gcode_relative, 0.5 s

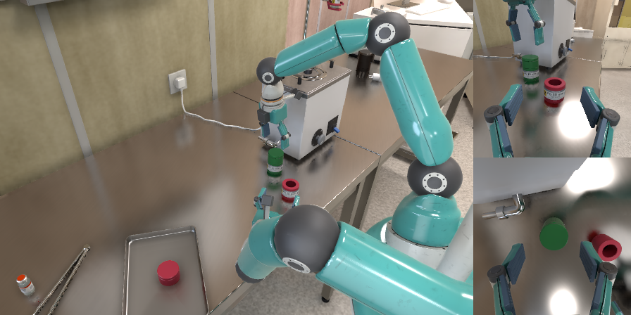R 427 -431 122, -11 -11 -99, -71 71 0, 74. L 402 -220 81, -22 -98 0, -98 22 0, 78. Camera 420 463 710, 11 -80 -60, -99 -14 0

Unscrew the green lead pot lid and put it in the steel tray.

T1 G91 G1 X-0.9 Y-0.8 Z-42.5
